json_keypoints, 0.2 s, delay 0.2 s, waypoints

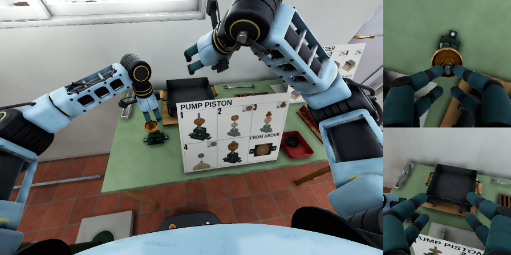R 521 -82 1170, 69 19 -70, 26 -97 0, 57, tips 19 -37 131, 19 37 131, -19 37 131, -19 -37 131. L 508 115 950, 0 1 -100, 94 33 0, 13, tips 19 16 130, 19 -13 129, -19 -14 130, -19 13 130. Base. Camera 125 -8 1378, 60 -6 -80, -10 -99 0
{"right": {"points": [437.9, -104.6, 1253.4, 511.1, -44.6, 1170.2, 531.1, -119.1, 1169.9], "thumb": [18.6, -36.8, 130.9], "index": [18.6, 36.6, 131.0], "middle": [-18.6, 37.0, 130.9], "ring": [-18.6, -36.9, 131.1]}, "left": {"points": [508.3, 114.1, 1069.5, 523.5, 120.4, 949.5, 492.2, 109.4, 949.6], "thumb": [19.0, 16.3, 129.9], "index": [18.6, -13.1, 129.4], "middle": [-18.6, -13.8, 130.3], "ring": [-18.6, 13.2, 130.3]}, "base": [0.0, 0.0, 0.000]}

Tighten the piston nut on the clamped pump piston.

{"right": {"points": [438.6, -104.4, 1253.2, 511.8, -44.5, 1169.9, 531.8, -118.8, 1169.6], "thumb": [18.6, -36.8, 130.8], "index": [18.6, 36.7, 130.9], "middle": [-18.6, 37.3, 130.9], "ring": [-18.6, -37.4, 131.4]}, "left": {"points": [505.8, 123.1, 1100.3, 541.1, 135.4, 980.3, 470.2, 111.0, 980.3], "thumb": [18.8, 35.2, 130.9], "index": [18.6, -35.9, 131.0], "middle": [-18.6, -34.2, 131.3], "ring": [-18.6, 34.3, 131.4]}, "base": [0.2, 0.2, 0.000]}
